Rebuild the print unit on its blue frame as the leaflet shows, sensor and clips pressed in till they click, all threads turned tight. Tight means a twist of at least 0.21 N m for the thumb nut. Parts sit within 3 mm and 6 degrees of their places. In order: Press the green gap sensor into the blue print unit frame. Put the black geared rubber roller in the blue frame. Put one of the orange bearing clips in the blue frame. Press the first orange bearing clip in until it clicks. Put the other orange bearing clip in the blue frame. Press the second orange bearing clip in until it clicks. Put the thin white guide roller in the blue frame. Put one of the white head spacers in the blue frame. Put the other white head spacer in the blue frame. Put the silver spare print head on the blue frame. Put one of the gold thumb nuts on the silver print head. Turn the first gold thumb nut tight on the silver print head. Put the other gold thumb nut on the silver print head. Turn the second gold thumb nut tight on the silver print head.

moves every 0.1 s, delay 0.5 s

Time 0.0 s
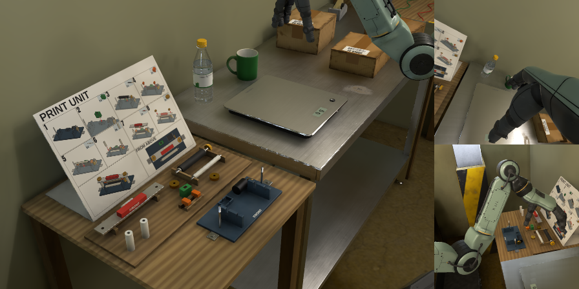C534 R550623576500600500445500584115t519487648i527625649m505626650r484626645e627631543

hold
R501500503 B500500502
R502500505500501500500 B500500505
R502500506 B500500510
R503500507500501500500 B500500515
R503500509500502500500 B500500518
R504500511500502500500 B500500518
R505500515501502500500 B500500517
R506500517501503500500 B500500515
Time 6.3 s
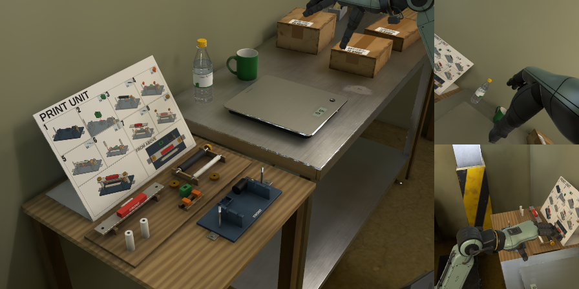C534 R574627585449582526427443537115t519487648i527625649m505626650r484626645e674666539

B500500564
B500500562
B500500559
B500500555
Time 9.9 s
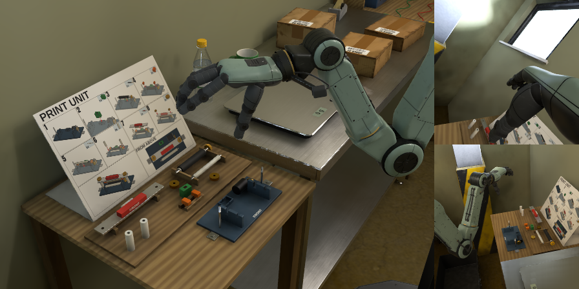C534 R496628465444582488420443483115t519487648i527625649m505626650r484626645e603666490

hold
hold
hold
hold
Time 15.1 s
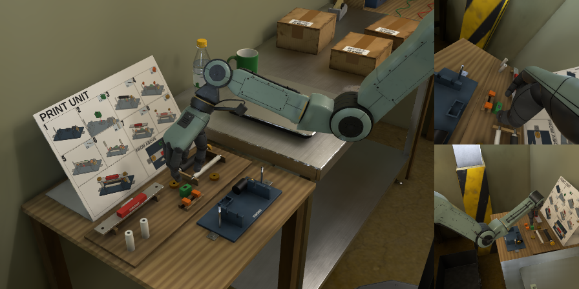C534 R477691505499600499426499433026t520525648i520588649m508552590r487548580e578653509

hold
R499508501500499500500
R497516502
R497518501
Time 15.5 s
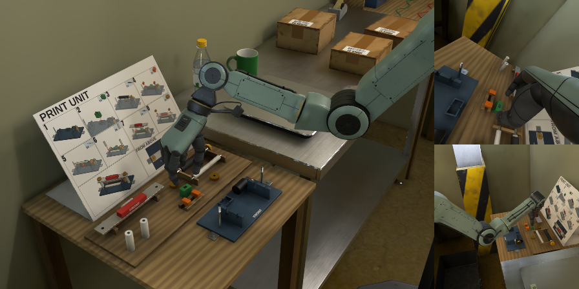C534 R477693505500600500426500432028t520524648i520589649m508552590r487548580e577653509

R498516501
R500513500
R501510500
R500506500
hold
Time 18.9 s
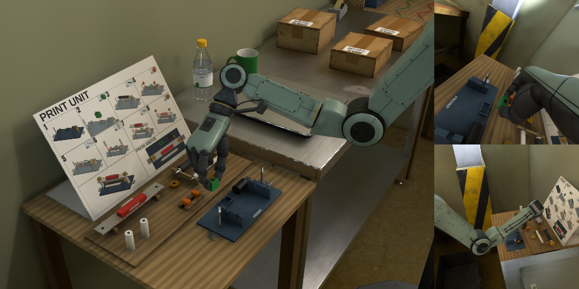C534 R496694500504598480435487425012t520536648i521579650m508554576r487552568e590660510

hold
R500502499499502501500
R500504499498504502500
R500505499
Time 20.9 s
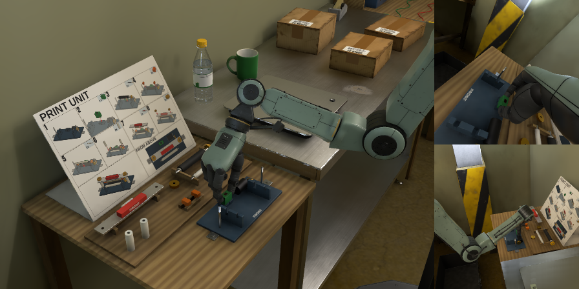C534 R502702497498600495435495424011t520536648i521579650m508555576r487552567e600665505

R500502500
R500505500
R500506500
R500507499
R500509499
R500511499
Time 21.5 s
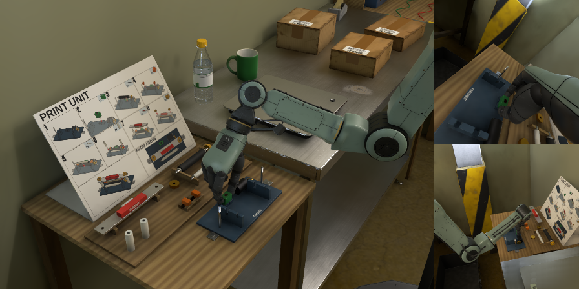C534 R502703496498600498435497424011t520536648i521579650m508555576r487552567e601665503

hold
hold
R501507499
R501503500
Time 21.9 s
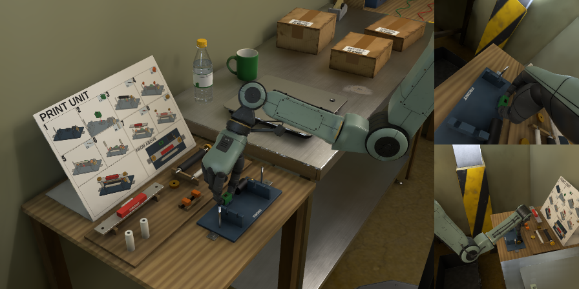C534 R502703496497600498435497424011t520536648i521579650m508555576r487552567e601665503

R500501500
R500500499
R501499499
hold
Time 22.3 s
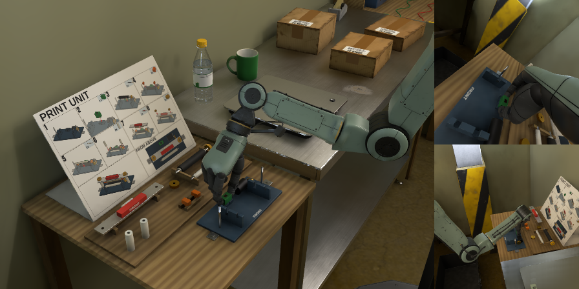C534 R502704496497600498435496424011t520536648i521579650m508555576r487552567e601665503

hold
Rt501512497i501488497
Rt500501500i500500501
R500499500t500499500i500501500
R500499500
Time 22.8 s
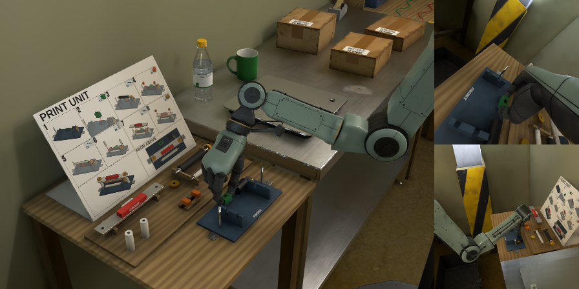C534 R502703496498600498435497424012t520536648i521579650m508555576r487552567e601665503

Rt500500499i500500499
R500498500t500499500i500501500
R500491500t501496500i500504500
R499483502t501496500
R495480509t501496500m500499503r500499503
R491481516t500497500i499500500m500499507r500498506
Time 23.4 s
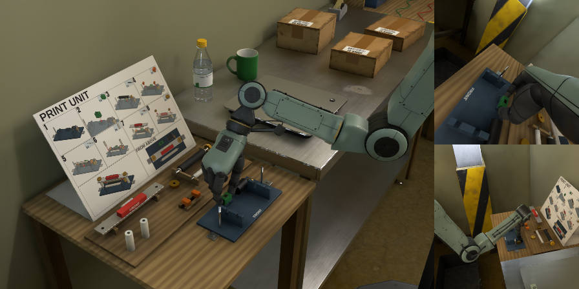C534 R502703496498600498435497424015t519534648i520581650m508555576r487552567e601665503

R490491519m500500507r500499506
R490500519m500500507r500499507
R494502511m500501504r500499506
Rm500500503r500498505
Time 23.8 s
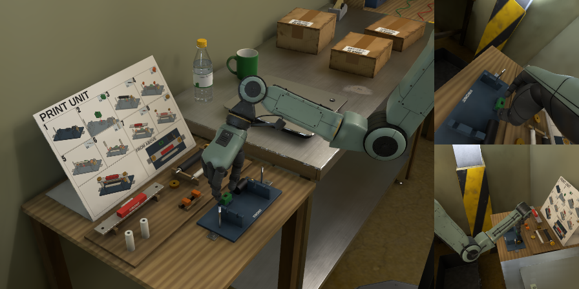C534 R502698497498600498435497424020t520530648i520585650m508554576r487552567e600665504

R501500500m500500503r500499503
hold
Ri500501500m500499503
Rt499495501i501506501m499499506
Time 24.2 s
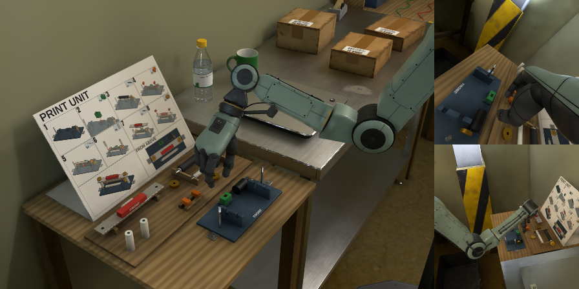C534 R498695504498600498435497424022t520528648i520585650m508554583r487550574e594662507

Rt499483503i500519502m498505528
Rt500470502i507530501m497533552
Rt500467498i509530498m500560551
Rt501476496i507518497m502559530
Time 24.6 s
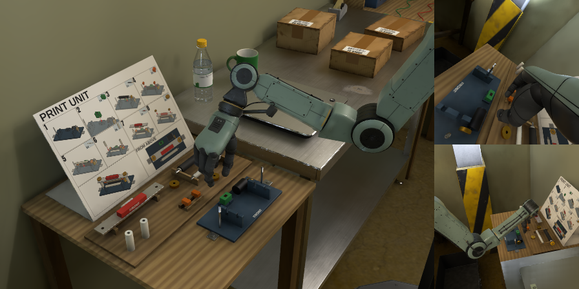C534 R498695505498600498435497424022t520528648i520585650m508553587r487548579e593662508

Rt500488497i505510498m502541508
Rm501520501
hold
Rt500505501i500497501m500500499
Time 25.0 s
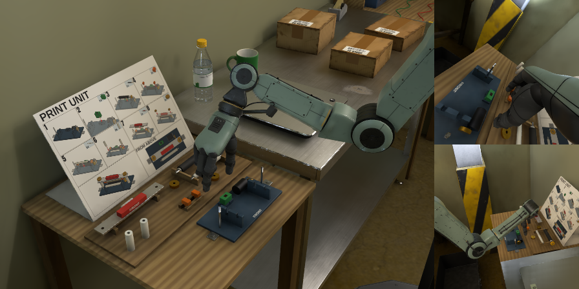C534 R498695505498600498435497424067t519504651i524611652m506570633r487548579e593662508

R498497503500503501500t500509501i500493501m500494499
R496492507500508502500t500511501i500490501m500491500
R495491511499512502500t500510500i500490500m500490500
R494493513499514502500t500510500i500490500m500489501
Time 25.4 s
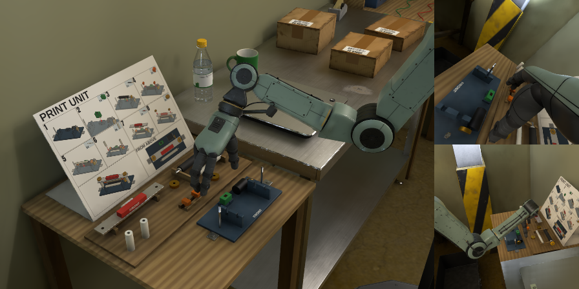C534 R498695505498600498435497424115t519487647i531626649m508625650r487548579e593662508

R493496513500515502500t500510500i500490500m500489500
R494498512500516503500t500511500i500490500m500489500
R495499512500516503500t500511500i500490500m500489500
R495499511500515503500t500511500i500490500m500489500
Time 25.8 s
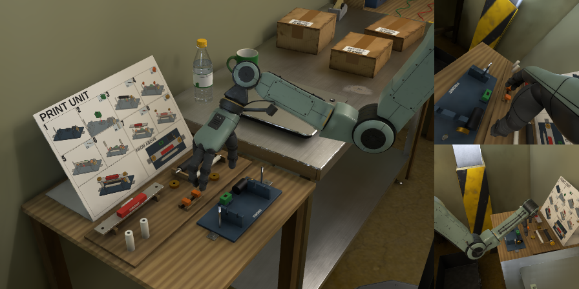C534 R496693507496600498429496429100t519498649i531616650m508618650r487548579e594662508

R494500511500515503500t500510500i500489500m500489500
R494500511500516503500t500509500i500489500m500489500
R495500510500515503500t500508500i500495500m500495500
R495500509501515503500t500502500i500495500m500495500
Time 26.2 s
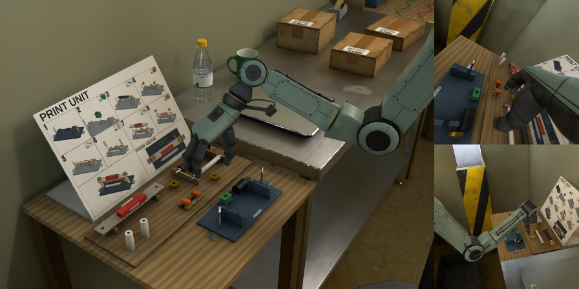C534 R493691513492600498415492448074t519511649i530603650m508604650r487548579e598663508

R495500509501516503500t500502500i500496500m500496500
R495500510500516503500t500502499i500497499m500497499
R495500510500515503500t500499500i500499500m500499500
R495500510500515503500t500499500i500499500
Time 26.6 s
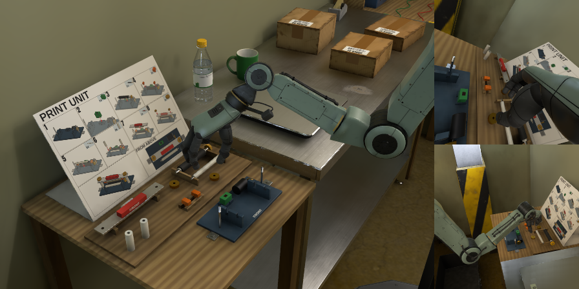C534 R490691518488599500405488470048t519523649i530589650m508590650r487548579e601665506

R495500509500515503500t501508499i500495499m500496499r500500499
R495500509500515503500t500500501i501500500m501500500
R495500510500516502500t500500501i500502500m500501500r500500501
R494500511500516502500m500502501r500500501
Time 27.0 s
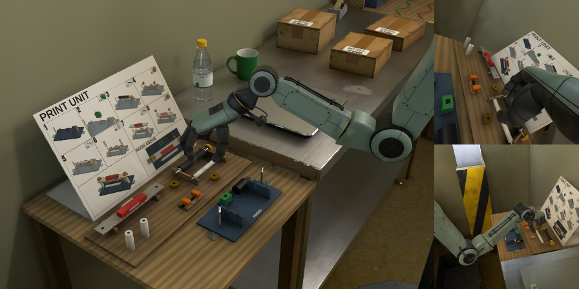C534 R488691523484599503401484494040t519526648i530585650m508585649r487548579e604666504

R493501511501515503500t500500499i500501500
R494502512501515503500
R494502512500515503500
R493502513500515503500
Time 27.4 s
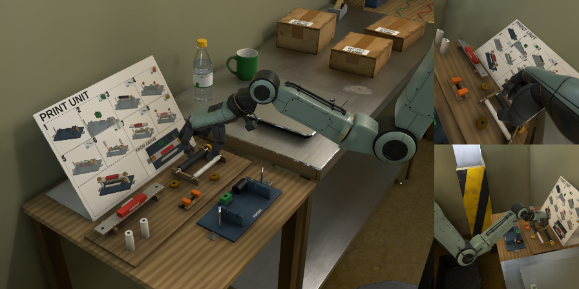C534 R486691527481598506404481518037t520528649i531584650m508584649r487548579e606667503

R493505513500514502500
R494507511500511501500
R496505506500507501500
hold
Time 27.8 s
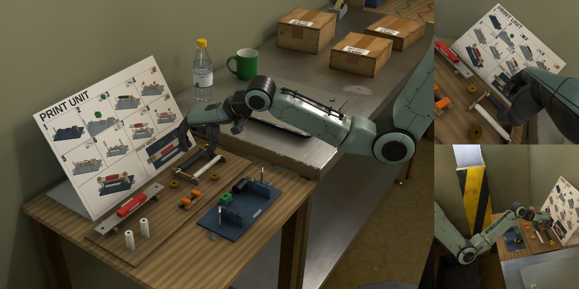C534 R483691533480597511411477540040t520527648i531585650m508586650r487548580e604666501

hold
hold
hold
R501509501501500500500m500499500
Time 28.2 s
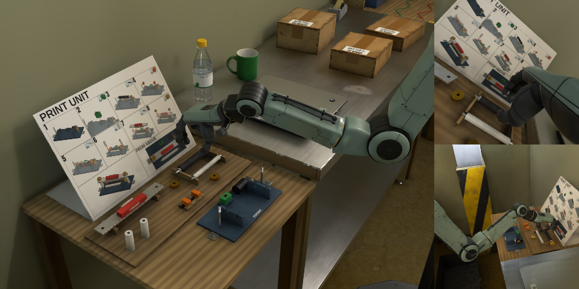C534 R480694538479597514421475556040t520527648i531585650m508586650r487548580e601665501

R501517501t500503501i500496500m500496500
R501518501501500500500t500503500i500498500m500498499
R501515501t501511498i499495499m500494498r500500497
R500513500t500501500i500499500m500499500r500500501
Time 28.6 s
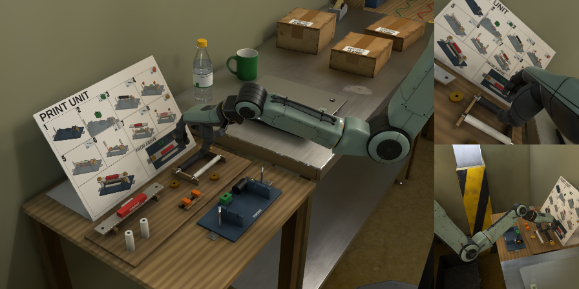C534 R480694538479597514422475557040t520527648i531585650m508586650r487548580e601665501

R500510500t500504500i500498500m500498500r500500499
R500505500t500510498i499494499m500495499r500501497
Rt499498500i500501500m500501500r500500501
Rt499497501i500501501m500501501r500500502
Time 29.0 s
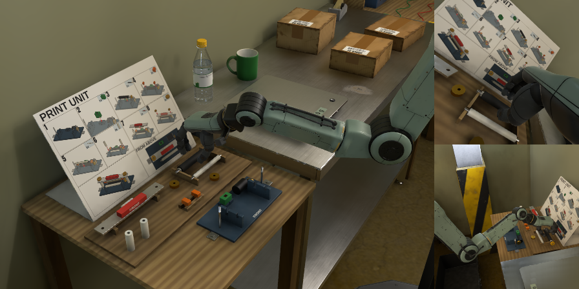C534 R480700539479597516422474557034t520530649i531583650m508583649r487548580e602666501

R500500500t500494501i501499501m500498501
Rt500497501i500493501m500493501
Ri500494500m500495500
Ri500494500m500495500
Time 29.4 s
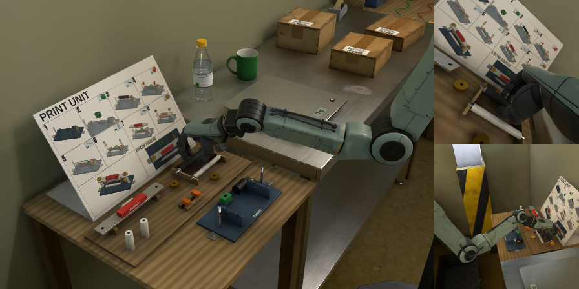C534 R480704539479597516422474557021t520538647i530578649m508578649r487549577e602666501

Rt500504500i500497499m500497499
Rt501514497i499493497m500493497r500500497
Rt502523493i498489496m499490495r500500496
Rt502522493i498488496m499489495
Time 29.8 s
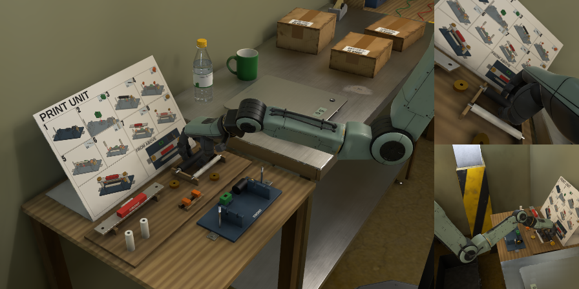C534 R480704539479597516422474557024t519533648i531576651m508576650r487549580e602666501

Rt502522493i498487496m499488495r500500497
Ri498486496r500500497
Rr500500497
Rr500501497
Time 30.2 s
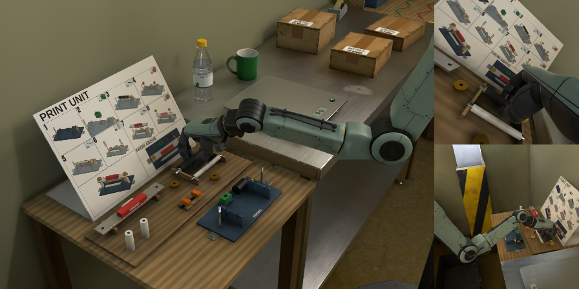C534 R480704539479597516422474557018t519537648i531573650m508574650r487549578e602666501

Rr500501497
hold
R501498500r500501497
R501487499
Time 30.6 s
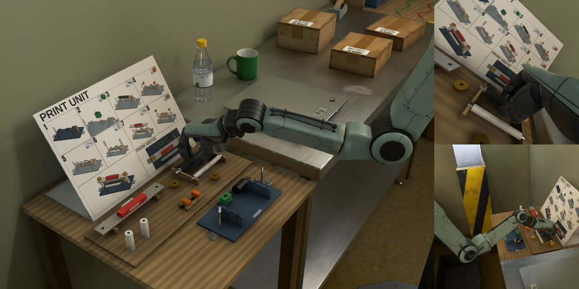C534 R480704539479597516422474557016t519538648i531573650m508573650r487549574e602666501

R501474498
R503460495r500501498
R507453490501500499500
R514457480
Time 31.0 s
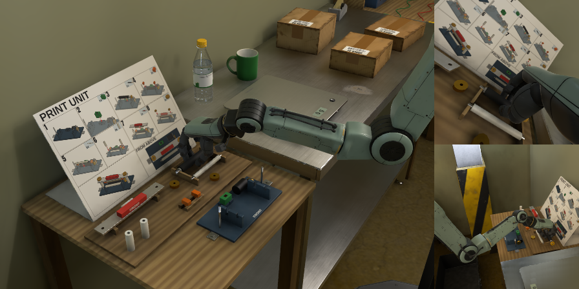C534 R480704539479597516422474557016t519538648i531573650m508573650r487550570e602666501

R521466471501500499500
R527480464501500498500
R531492459501500498500
R532498458
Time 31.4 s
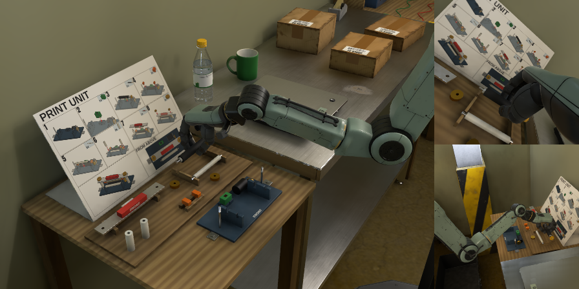C534 R481691537479596516422474557016t519537648i531572650m508573650r487551568e602666501

R532500458501500498500
R531503458501500498500
R530508459501500498500
R527521464
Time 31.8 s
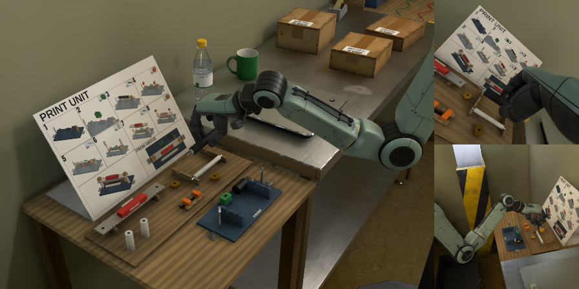C534 R492679524480596518422474557016t519537648i531572650m508573650r487551567e606667497

R522532471501499499500
R514536482
R506532492500500499500
R502519498
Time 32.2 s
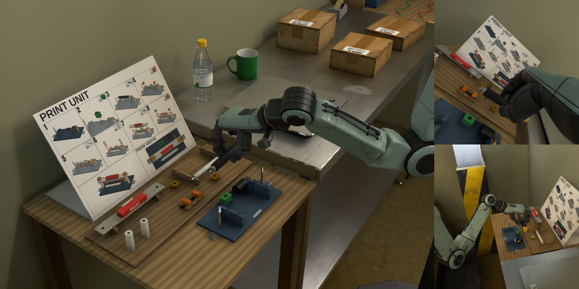C534 R506679505481596520422473556016t519537648i531572650m508573650r487551567e618670493

hold
hold
hold
hold
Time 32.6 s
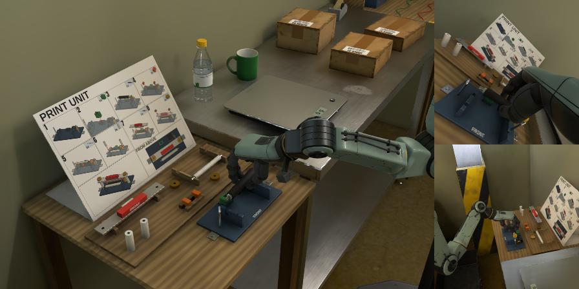C534 R514691495482596522421473555016t519537648i531572650m508573650r487551567e629671493

hold
R500501500499500500500
R500502500498501500500
R500503500
